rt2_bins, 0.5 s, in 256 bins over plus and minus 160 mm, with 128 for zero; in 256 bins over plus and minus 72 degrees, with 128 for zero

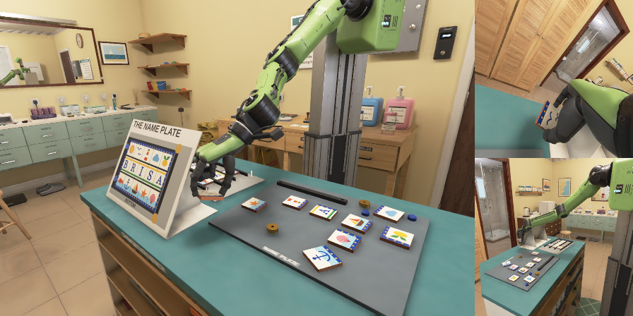R 366 -737 118, 0 -23 -97, 11 -97 23, 33, tips 14 15 124, 15 80 125, 7 45 63, -10 43 55. Base. Camera 877 -838 367, -90 30 -32, 33 94 -3

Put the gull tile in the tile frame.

0 99 145 100 123 143 187 207 128 128 128 128 128 128 128 128 128 128 128 128 128 128 128
